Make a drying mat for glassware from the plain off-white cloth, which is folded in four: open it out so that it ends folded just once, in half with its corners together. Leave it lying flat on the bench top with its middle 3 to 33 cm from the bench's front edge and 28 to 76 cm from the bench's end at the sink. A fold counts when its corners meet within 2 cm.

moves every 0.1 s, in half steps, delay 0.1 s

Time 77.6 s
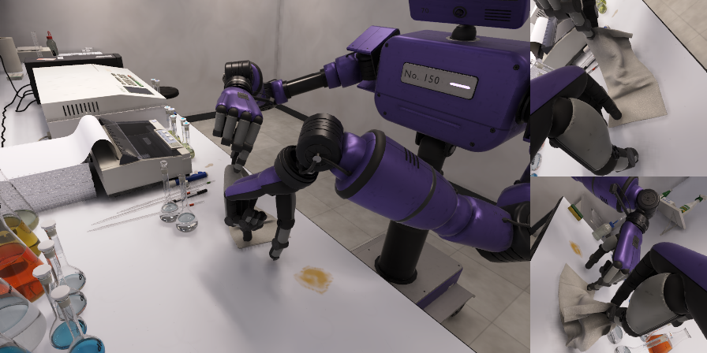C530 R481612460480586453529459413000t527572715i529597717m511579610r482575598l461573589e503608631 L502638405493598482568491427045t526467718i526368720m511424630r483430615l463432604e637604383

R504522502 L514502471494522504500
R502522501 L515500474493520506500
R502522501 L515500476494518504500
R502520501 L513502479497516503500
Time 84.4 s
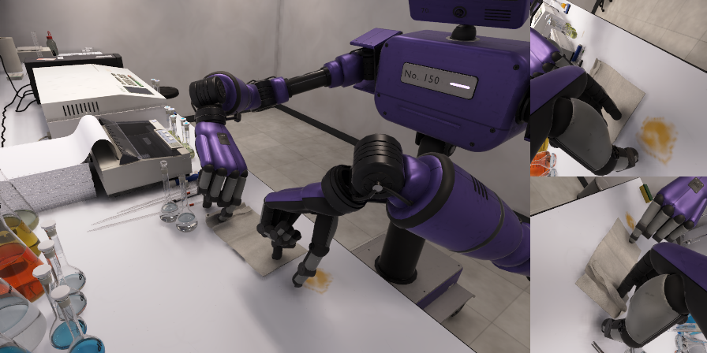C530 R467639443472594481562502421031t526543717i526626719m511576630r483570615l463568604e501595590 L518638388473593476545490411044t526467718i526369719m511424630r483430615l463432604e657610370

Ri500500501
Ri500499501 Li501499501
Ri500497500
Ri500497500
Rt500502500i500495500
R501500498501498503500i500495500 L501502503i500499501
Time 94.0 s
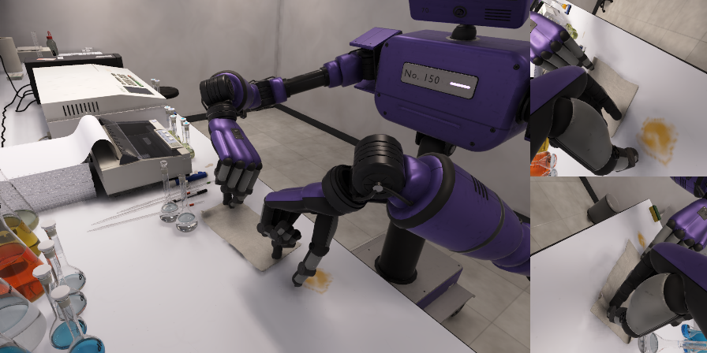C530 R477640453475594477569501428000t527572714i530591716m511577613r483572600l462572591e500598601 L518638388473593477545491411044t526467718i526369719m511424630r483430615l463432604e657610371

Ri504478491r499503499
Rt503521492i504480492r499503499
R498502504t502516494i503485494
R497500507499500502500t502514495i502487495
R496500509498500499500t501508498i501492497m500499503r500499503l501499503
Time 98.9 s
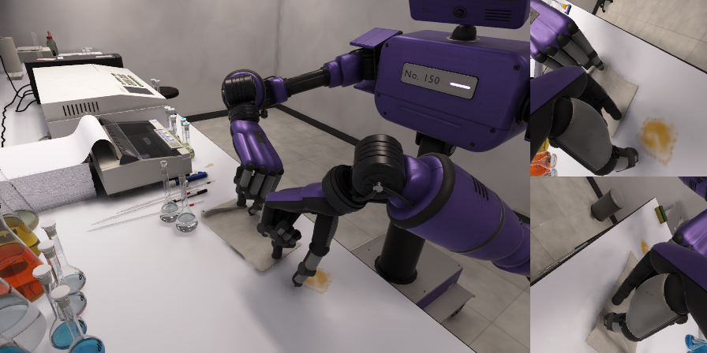C530 R491639448470594483567508426009t526556718i527606720m511576630r482570616l463569604e500597596 L518638388473593477545491411045t526467718i526369719m511424630r483430615l463432604e657610370

R496502509495504496500t500496500i499506500
R496502509495504496500t500497500i499505500
R496502509495502496500t501495500i499508500
R498502506495500496500t500497500i499507500
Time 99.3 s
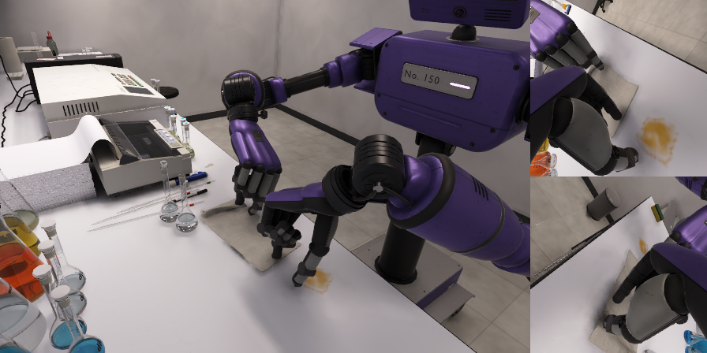C530 R490639450472594481565504424015t526553718i527611719m511576631r482570616l463569604e500598599 L518638388473593477545491411045t526467718i526369719m511424630r483430615l463432604e657610370

R498502506t500495500i499510500
R496500505498500499500t500496500i499509500
R496500505t500494500i499510500
R498500506t500495500i499507500
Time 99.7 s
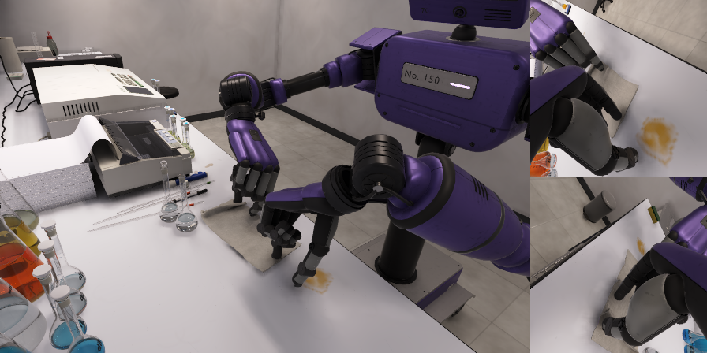C530 R489639451474594478565501424025t526547718i526621719m511576631r482570616l463569604e500600602 L518638388473593477545491411045t526467718i526369719m511424630r483430615l463432604e657610370

R498500506500500500500t500495500i500507500
R498500506t500494500i500507500
R498500506
R498500506t500494500i500506500
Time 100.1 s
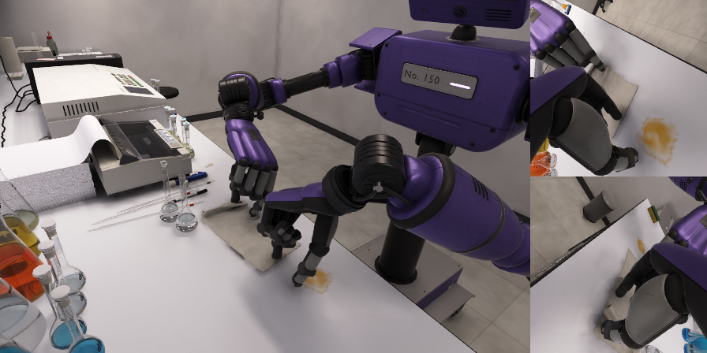C530 R488639452474594478565501424036t526541718i526629719m511576630r482570616l463569604e500600603 L518638388473593477545491411045t526467718i526369719m511424630r483430615l463432604e657610370

R498500506i500504500
R498500506t500494500i500504500 Li501500500
R498500506
Ri500500501
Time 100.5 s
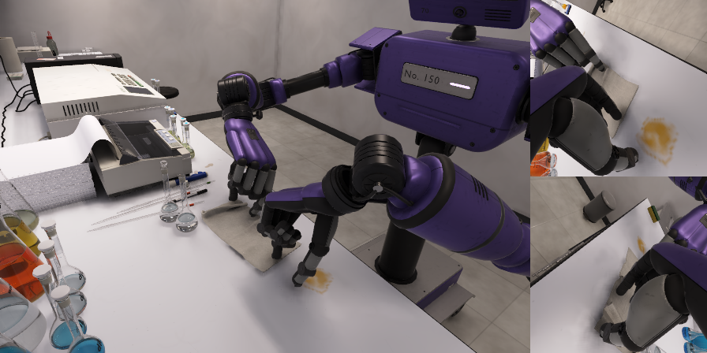C530 R487639453474594478565501424045t526535718i526635719m511576630r482570616l463569604e500600604 L518638388473593477545491411045t526467718i526369719m511424630r483430615l463432604e657610370

R501498503t501499500
R501498503500500500500i501497501 Li500501500
Ri501496500
Rt500501500
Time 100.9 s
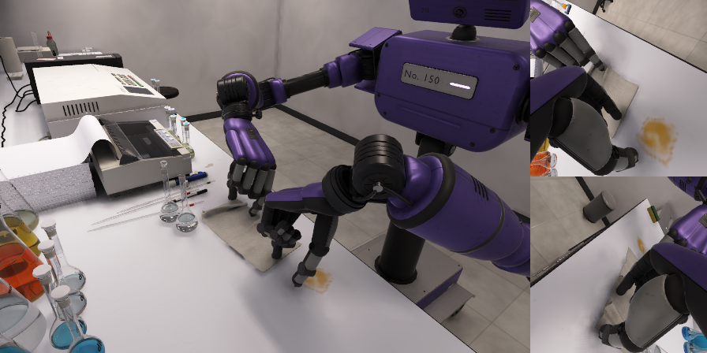C530 R487639453474594478565500424046t527533718i526634720m511576630r482570616l463569604e500600604 L518638388473593477545491411045t526467718i526369719m511424630r483430615l463432604e657610370

Ri501496499
hold
Ri500497500
hold
Rt500499500
R503494497
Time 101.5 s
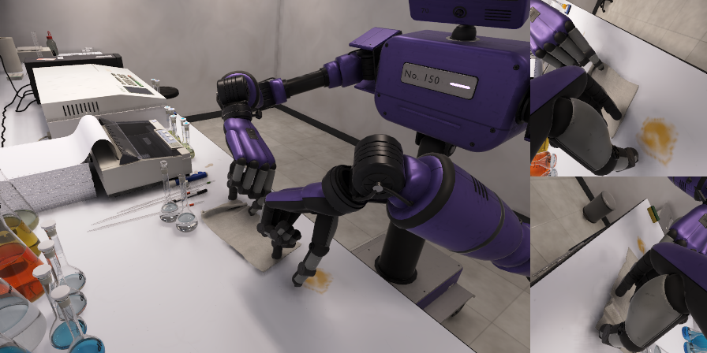C530 R487639453474594478566500424043t527534718i527630719m511576630r482570616l463569604e500600604 L518638388473593477545491411044t526467718i526369719m511424630r483430615l463432604e657610370

R507486494502500501500
R514482488503498503500i500501500 Li501500501
R518486484
R519492480
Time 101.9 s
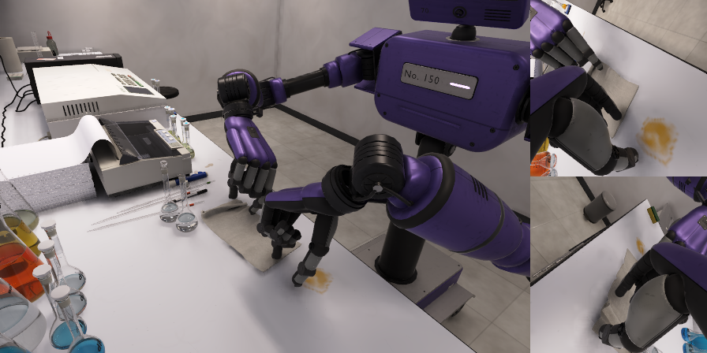C530 R488637452474594479566502425044t527532718i527630720m511576630r482570616l463569604e500599602 L518638388473593477545491411044t526467718i526369719m511424630r483430615l463432604e657610370

R518496477502502501500
R519498476e504494460
R521500476
R518504479
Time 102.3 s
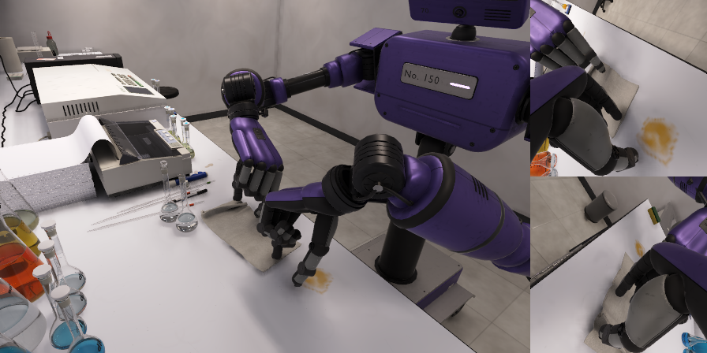C530 R492637447473594480566503425045t527533718i527631720m511576630r482570616l463569604e500597597 L518638388473593477545491411044t526467718i527369720m511424630r483430615l463432604e657610370

R516508483
R513510486
R510508491 Li500500499
R506504496
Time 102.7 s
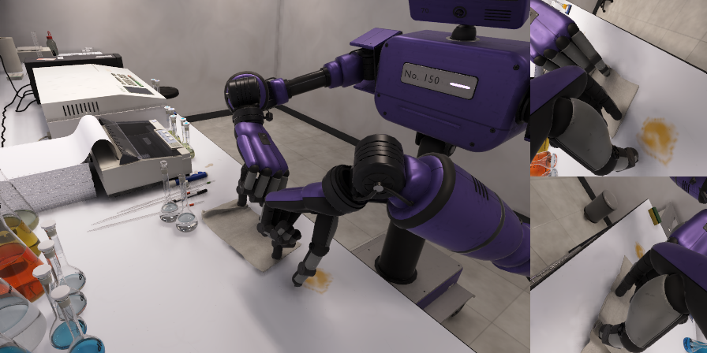C530 R495638443473594480566503425045t527533718i527631720m511576630r482570616l463569604e501598593 L518638388473593477545491411044t526467718i527369720m511424630r483430615l463432604e657610370

hold
R502502501
Ri500501500
Ri499502500
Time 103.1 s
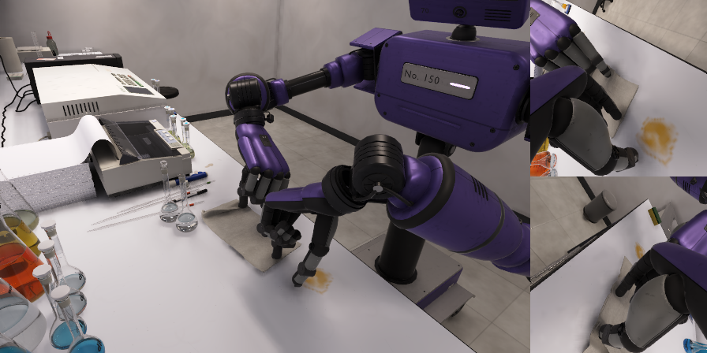C530 R496639442473594480566503425044t527532718i527630719m511576630r482570616l463569604e501598593 L518638388473593477545491411045t526467718i526369719m511424630r483430615l463432604e657610370

R501502503498500499500
R498502504497500497500 Li500501501
R498502504497500497500t500499500i500503500
R498502504496500498500i500501500
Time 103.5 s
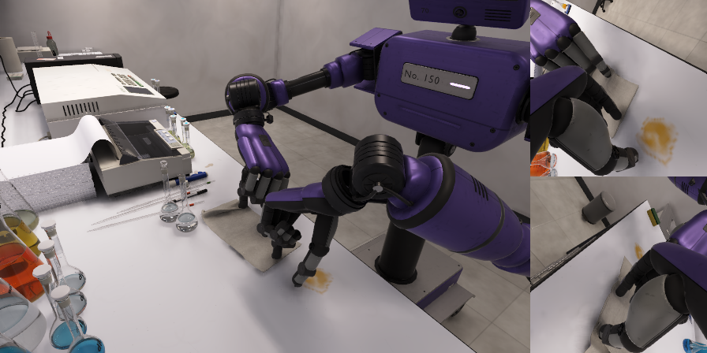C530 R496639442474594478566501425045t526533718i526631719m511576630r482570616l463569604e501599594 L518638388473593477545491411045t526467718i526369719m511424630r483430615l463432604e657610370

R498502504t500495500i500504500
R496504505t500497500i500499500
R495504507t500490500i500505500
R497502507t501495500i501500500
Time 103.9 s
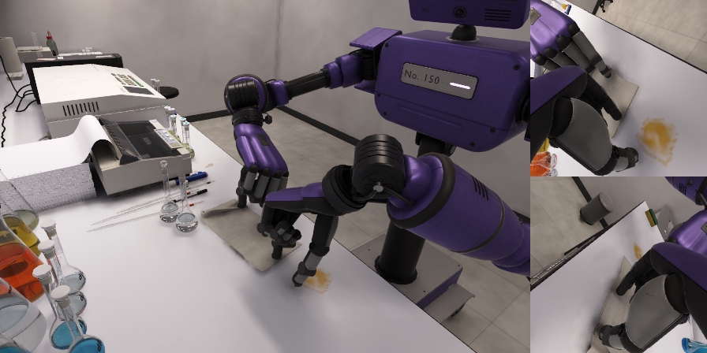C530 R495639443474594477566500425048t525531717i526634719m511576630r482570616l463569604e501600596 L518638388473593477545491411044t526467718i526369720m511424630r483430615l463432604e657610370

R497502507t502488500i500507500
R496502505t503494500i500501500 Li501500500
R496502505t503487500i500509500
R497500507t502494500i500504500
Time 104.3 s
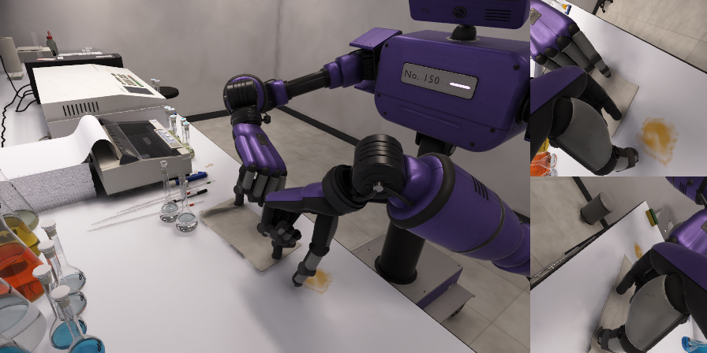C530 R494639444474594477566500425059t525522717i526638719m511576630r482570616l463569604e501600597 L518638388473593477545491411044t526467718i526369720m511424630r483430615l463432604e657610370

R497500507t502488500i500511500
R498500506t501494500i500506500
R498500506t501490500i500507500
R497500507t501494500i500502500
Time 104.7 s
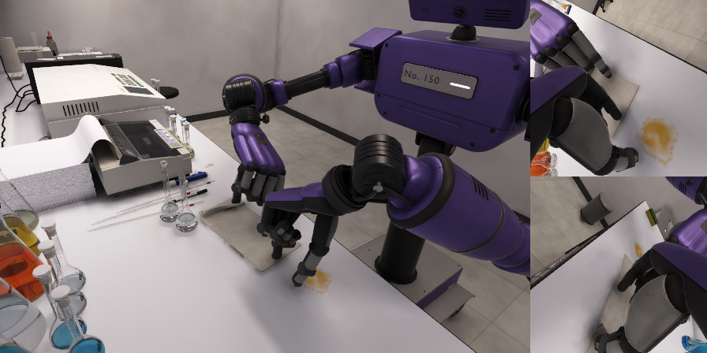C530 R493639445474594477566500425073t527512717i526648719m511576630r482570616l463569604e501600597 L518638388473593477545491411044t526467718i526369720m511424630r483430615l463432604e657610370

R495500507t501493500i500503500
R496500505i500503500
R498500506t501496500i500504500
R498500506
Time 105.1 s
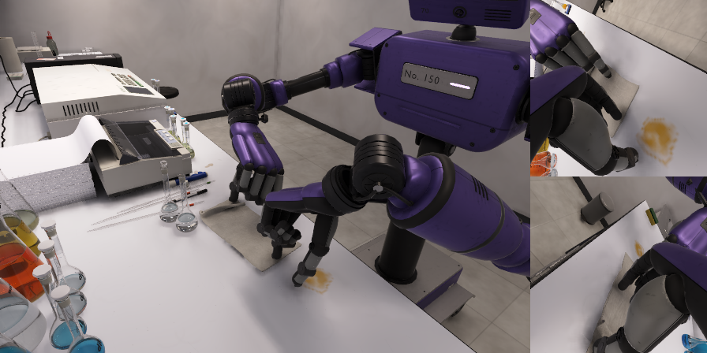C530 R492639446474594477566499425082t527506717i526652719m511576630r482570616l463569604e501600598 L518638388473593477545491411044t526467718i526369720m511424630r483430615l463432604e657610370

Rt501499501
hold
Rt500507501i501495501m500500499r500500499l500500499
R502500501t500514500i501489500m500500495r500501495l501500496
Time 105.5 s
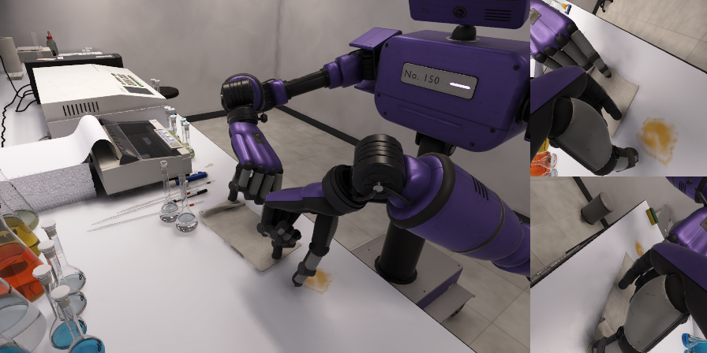C530 R492639447474594477566500425085t527504718i526654719m511576630r482570616l463569604e501600599 L518638388473593477545491411044t526467718i526369720m511424630r483430615l463432604e657610370

Rt500524500i501480500m500499494r500500495 Li500500499
Rt501528499i502475499m500499494r500500495l501501496
Rt501523498i501480498m500500494r500500495l501501496
Ri500487498m500500494r500501495l501501496 Li500500501
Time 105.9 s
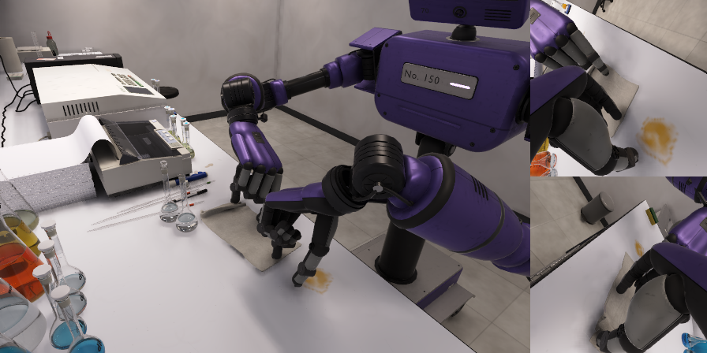C530 R492639447474594477566500425054t526525718i527635720m511575624r483570611l463569600e501600599 L518638388473593477545491411045t526467718i526369719m511424630r483430615l463432604e657610370

Rt501507499m500500495r500501495l501501496
Rt501502501i500499501m500500495r500501495l500501496
Ri500500501m500500495r500501495l500501496
R502500501499500497500i500499501
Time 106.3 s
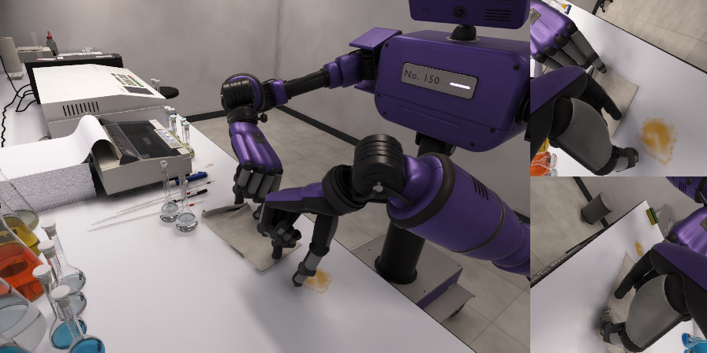C530 R492639447474594477566500425034t526539716i527623718m511576617r483571605l463571595e501600599 L518638388473593477545491411045t526467718i526369719m511424630r483430615l463432604e657610370

R501498503495498496500t500499500i499502500m500500503r500500502l501499502
R498496506492498494500t500497500i499505500m500500511r500497506l501498507
R493498512t500496501i499507501m500499513r500499511l500498506
R488498517t501495501m500501511
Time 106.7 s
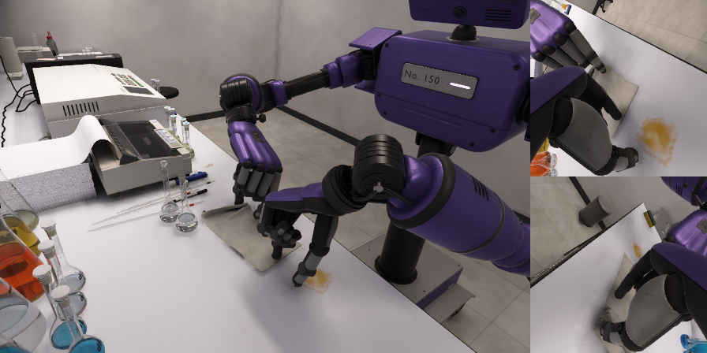C530 R492639447477594474566496425036t526538717i527625719m511575619r483571605l463570595e501602601 L518638388473593477545491411045t526467718i526369719m511424630r483430615l463432604e657610370

R486500518t501495501m500500504r499501506l500500503
R486500518t501496500m500501503r499500503l501500503
R486500518501502498500t501496500r500500502l501500503 Li501500500
R488498517l501500503
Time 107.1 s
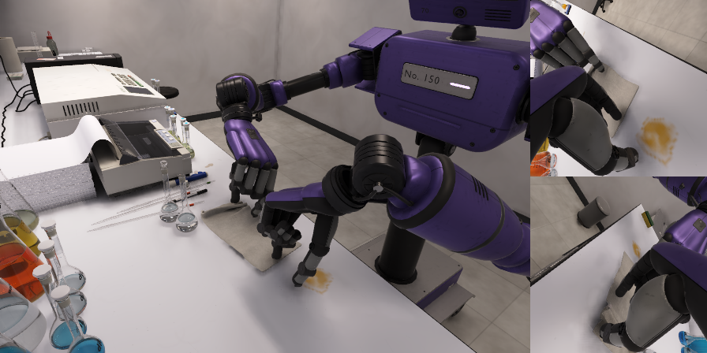C530 R489639450477594473566495425042t526534718i526630720m511575629r483570614l462569601e501602604 L518638388473593477545491411044t526467718i526369719m511424630r483430615l463432604e657610370

R493486512l500500503
R494474508499500497500
R489468511495500496500t500501500
R485472515493500495500t500502500
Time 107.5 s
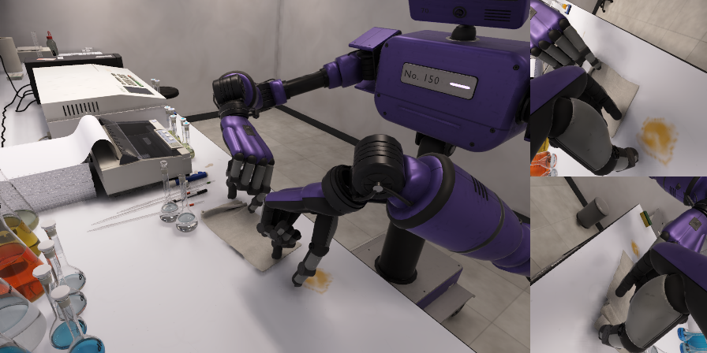C530 R487636453478594473566494425045t527532718i526630720m511576630r483570615l463569604e500602606 L518638388473593477545491411044t526467718i526369719m511424630r483430615l463432604e657610370

R479480519493500495500e500498500
R474482521494500493500t500501500
R469484526494500493500
R466490529495500496500
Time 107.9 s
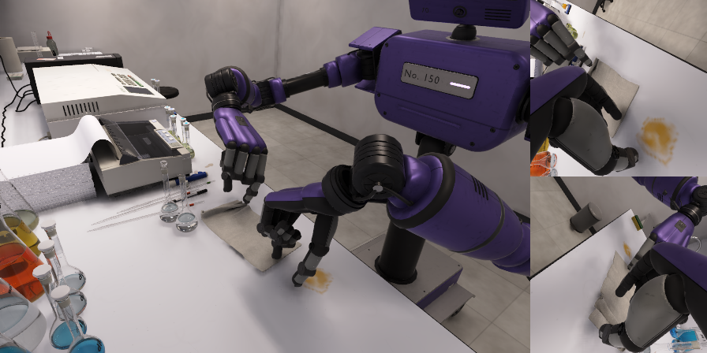C530 R482631456482593468566487426043t526533718i526630720m511576630r483570615l462569604e500601611 L518638388473593477545491411045t526467718i526369719m511424630r483430615l463432604e657610371

R467494527495500496500
R476496520 Li500501501
R489498511501502498500
hold
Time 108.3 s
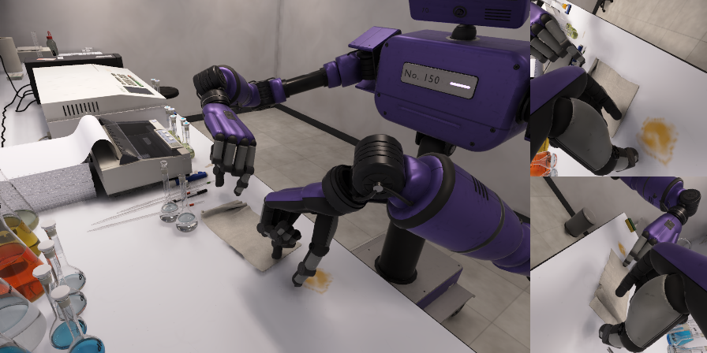C530 R475629462486592464566482427043t526533718i526630720m511576630r483570615l462569604e500602615 L518638388473593477545491411044t526467718i526369719m511424630r483430615l463432604e657610370

hold
hold
hold
Li500500499
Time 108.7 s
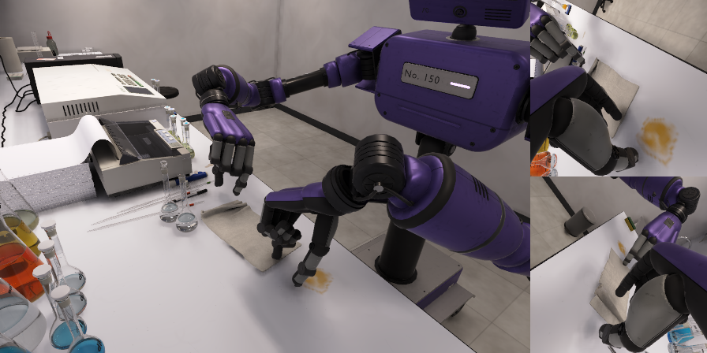C530 R475630462486593465565482426043t526533718i526630720m511576630r483570615l462569604e500602615 L518638388473593477545491411044t526467718i526369720m511424630r483430615l463432604e657610370

R500498500
hold
hold
hold
Rt514507501i500512500m499500504r500500501
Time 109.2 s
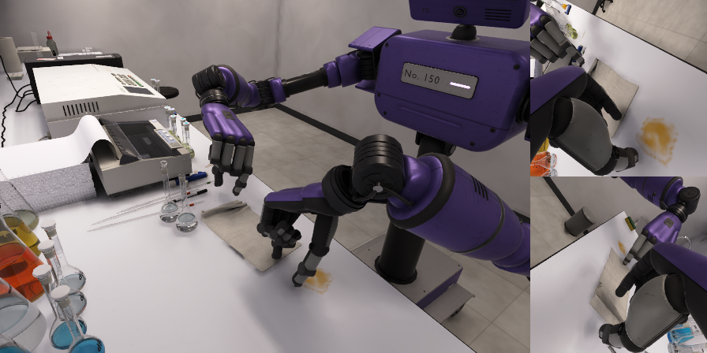C530 R475629462486593465565482426043t526533718i526630720m511576630r483570615l462569604e500602615 L518638388473593477545491411044t526467718i526369719m511424630r483430615l463432604e657610371

Rt559536493i500543497m498507537r500495513l501499505
Rt588572469i508585479m495568585r495527571l498504538
Rt576602439i514598457m496661564r486609592l484551574
Rt521609422i518568460m499674512r487670547l467627552 Li501500501
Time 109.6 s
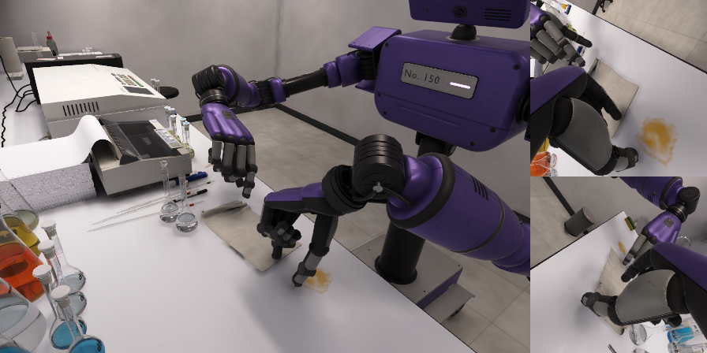C530 R475630462486593465565482426043t604583702i530696710m507609701r481576665l461567629e500602615 L518638388473593477545491411044t526467718i526369719m511424630r483430615l463432604e657610371

R502496501499500502500t480579442i513531476m502614468r492645490l470633508
Rt483535472i507511489m502536475l479585474
Rt487508497i503501499m500500499r501516487l497526481
Rt495490514i503486513m500448529r502475516l500498502
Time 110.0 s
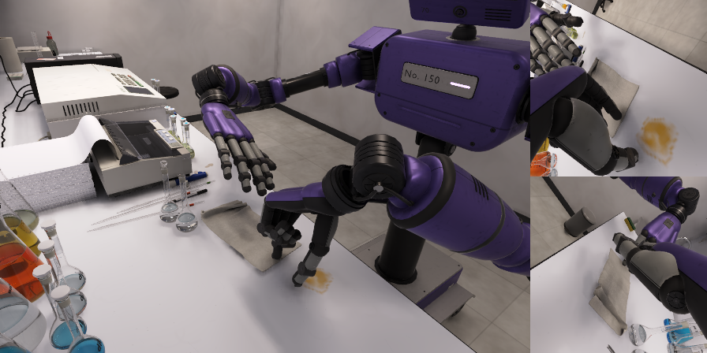C530 R475629462486593465565482426050t606677632i546747674m508759688r470742682l430706658e500602615 L518638388473593477545491411044t526467718i526369720m511424630r483430615l463432604e657610370

Rt482479526i504467527m501351516r507386526l508445527
Rt469468528i504459530m502322442r511330468l524375503
Rt462474517i503470519m502377395r510363407l529369445
Rt472483506i501484509m501461413r505442399l517421415
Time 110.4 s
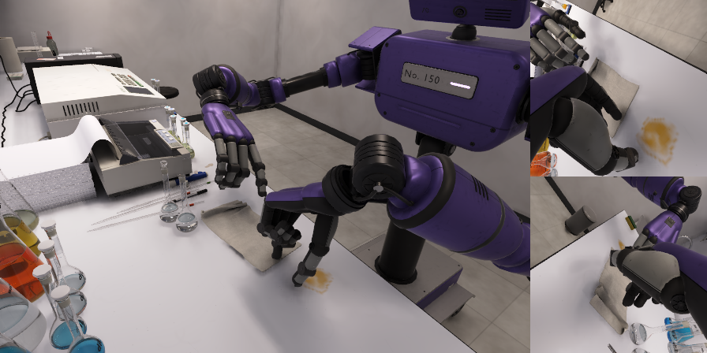C530 R475630462485593466565483426000t579651662i551709704m509581673r480589683l453610676e500602615 L518638388473593477545491411044t526467718i526369720m511424630r483430615l463432604e657610371

Rt485493501i499487506l508483441 Li500499500
Rt497494501m500501491l505501483
Rt500496502m500501497r500500497l502501497
R492500508t500497501l501501497
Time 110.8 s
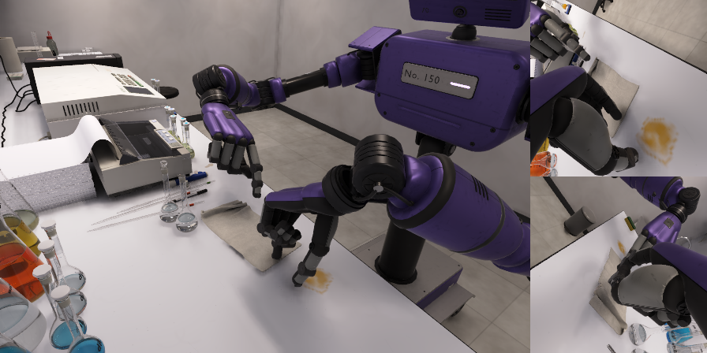C530 R475629462485592465565482426000t558639664i550693712m510570613r482566604l461565601e500602615 L518638388473593477545491411044t526467718i526369720m511424630r483430615l463432604e657610370

R481498518502500501500t500499500r500500499l501501497 Li500499500
R474500526504500502500t499499500l500501497
R473504528503500503500l500500497
R473508528503500503500
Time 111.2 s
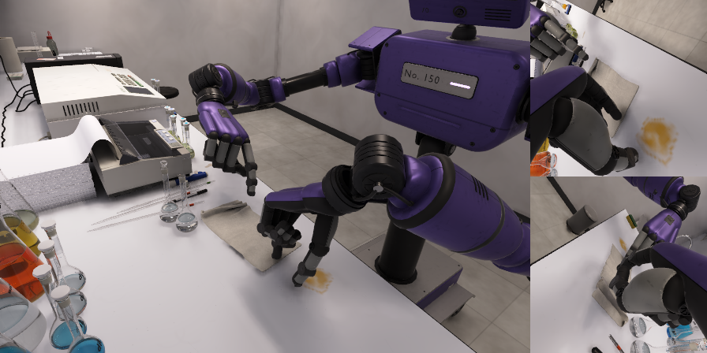C530 R470630466484593466565484426000t558637665i550692712m510570612r483566603l462566597e500601616 L518638388473593477545491411044t526467718i526369719m511424630r483430615l463432604e657610370

R472510525506500502500
R470512524506500502500l501500500
R473516523e497494486
R476522520503500503500
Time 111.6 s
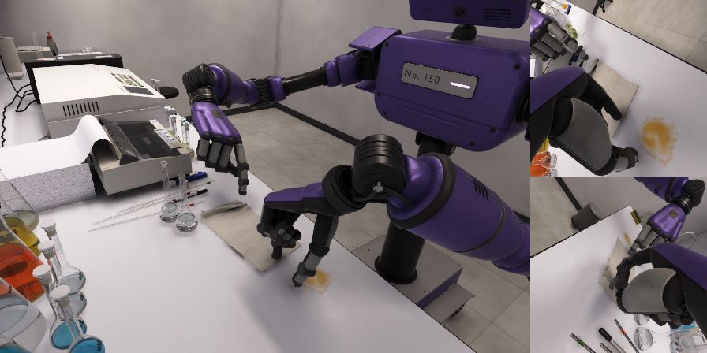C530 R463633471483593468566487426000t557636666i550692712m510570612r483566603l461566595e500601618 L518638388473593477545491411045t526467718i526369719m511424630r483430615l463432604e657610370

R480528517503502503500 Li501500500
R493526506
R504520495
R508510492501500503500
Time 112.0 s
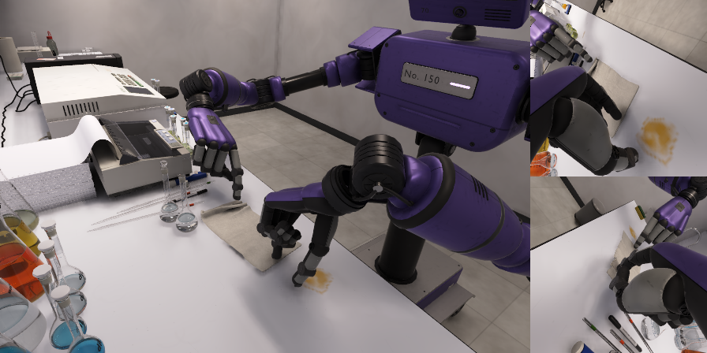C530 R460639474482594470565488425000t557636666i550692712m510570612r483566603l462566595e500601620 L518638388473593477545491411044t526467718i526369719m511424630r483430615l463432604e657610370

hold
hold
hold
hold
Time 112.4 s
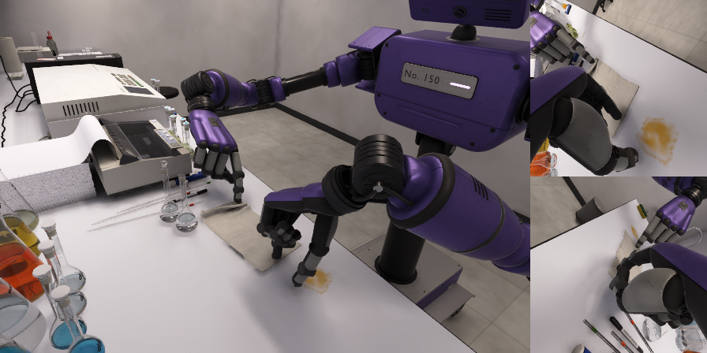C530 R460640473481594470566490425000t557636666i550692712m510570612r483566603l462566595e500602620 L518638388473593477545491411045t526467718i526369719m511424630r483430615l463432604e657610370

R504500500
R508502497
R509504495
R509504493
R508504492 Li500500501
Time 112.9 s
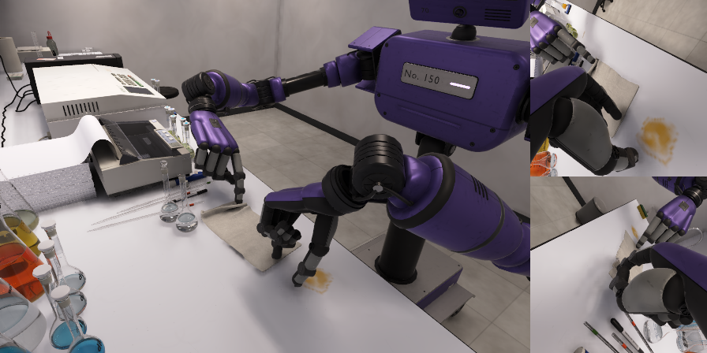C530 R461640472481594470566489425000t557636666i550692712m510570612r483566603l462566595e500602619 L518638388473593477545491411045t526467718i526369719m511424630r483430615l463432604e657610370

R507504494
R506504496
R505504498
R505504498
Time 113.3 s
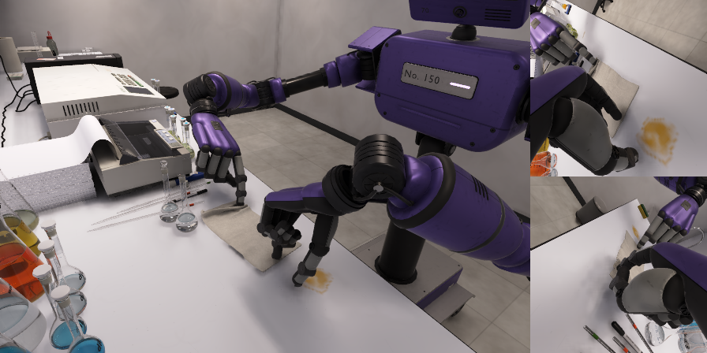C530 R462642471481594470566490425000t557636666i550692712m510570612r483566603l462566595e501603619 L518638388473593477545491411044t526467718i526369720m511424630r483430615l463432604e657610370

R503506499
R502506501 Li500500499
hold
hold
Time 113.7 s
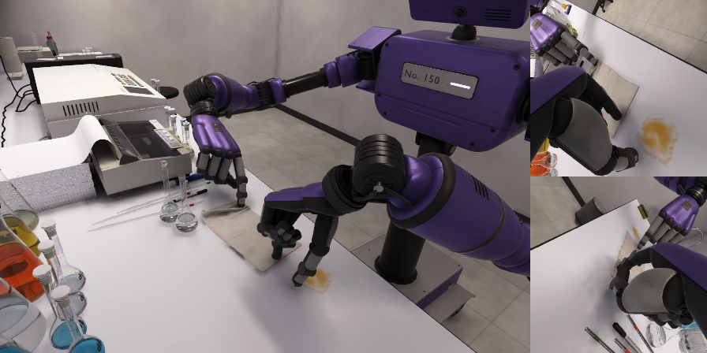C530 R463643470482593470566489425000t557636666i550693712m510570612r483566603l462566595e501604619 L518638388473593477545491411044t526467718i526369720m511424630r483430615l463432604e657610370

R502498501 L502498501500500500500
hold
Ri501499500 Li500500501
hold
